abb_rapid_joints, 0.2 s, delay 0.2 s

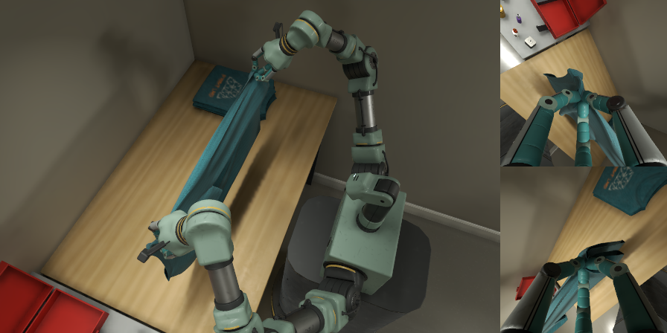R joints 153 43 -100 81 -116 123 -4, 478 -296 522, 61 0 -79, -79 0 -61, 2, tips 0 -5 146, 6 8 146, -11 6 144. L joints 148 43 -94 79 -123 128 -8, 488 300 522, 62 0 -79, 79 0 62, 1, tips 0 4 146, 7 -8 146, -8 -6 141. Torso joints 266. Base. Camera 166 503 1297, 22 -50 -84, -93 -37 -3
T_ROB_R: MoveAbsJ [152.6,42.6,-100.4,80.8,-115.7,123.0,-4.5], vmax, fine, tool0;
T_ROB_R: g_MoveTo 2.3;
T_ROB_R: Set_thumb [0.0,-5.0,146.4];
T_ROB_R: Set_index [5.8,8.3,145.6];
T_ROB_R: Set_middle [-10.6,6.2,144.0];
T_ROB_L: MoveAbsJ [148.1,42.6,-93.8,79.4,-123.0,127.7,-8.0], vmax, fine, tool0;
T_ROB_L: g_MoveTo 1.0;
T_ROB_L: Set_thumb [0.0,4.4,145.6];
T_ROB_L: Set_index [7.0,-8.4,146.2];
T_ROB_L: Set_middle [-8.2,-6.0,140.7];
Set_torso [265.8];
Set_base [0.0,0.0,0.0];

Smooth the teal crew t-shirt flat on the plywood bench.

T_ROB_R: MoveAbsJ [159.3,45.6,-99.3,87.2,-116.0,126.4,-2.6], vmax, fine, tool0;
T_ROB_R: g_MoveTo 32.7;
T_ROB_R: Set_thumb [0.0,23.5,125.1];
T_ROB_R: Set_index [-25.0,-14.7,114.8];
T_ROB_R: Set_middle [19.3,-11.2,118.7];
T_ROB_L: MoveAbsJ [154.5,45.7,-92.8,86.2,-123.0,131.2,-5.9], vmax, fine, tool0;
T_ROB_L: g_MoveTo 27.3;
T_ROB_L: Set_thumb [0.0,-22.3,125.6];
T_ROB_L: Set_index [-24.1,14.4,115.4];
T_ROB_L: Set_middle [13.1,7.4,123.8];
Set_base [0.1,-0.1,0.0];
